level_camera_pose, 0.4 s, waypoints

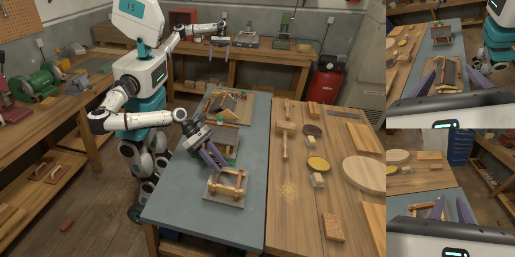R 114 675 677, 63 62 -47, -59 0 -81, 36. L 175 583 1599, -12 66 -74, -99 1 17, 97. Base. Camera 881, 0 59 81, 100 -1 0
R529669419563562453441500419036 L544646650488566426401501517097 B500500500

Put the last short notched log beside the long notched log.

R529669419564562453441500419036 L554684655480569431404500527088
